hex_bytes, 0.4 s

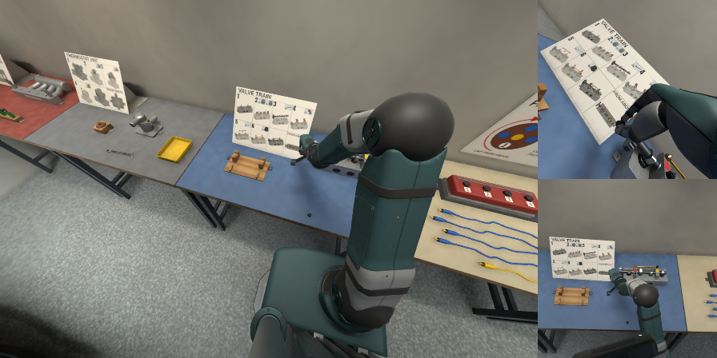R 151 626 565, -2 94 34, -5 -34 94, 2, tips 16 35 124, 16 58 125, 6 45 62. Base. Camera 780, 0 84 54, 100 0 0

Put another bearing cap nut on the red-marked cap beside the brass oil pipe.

46492F7C87FC76E966FFF7EB7F7801800800800800800800800800800
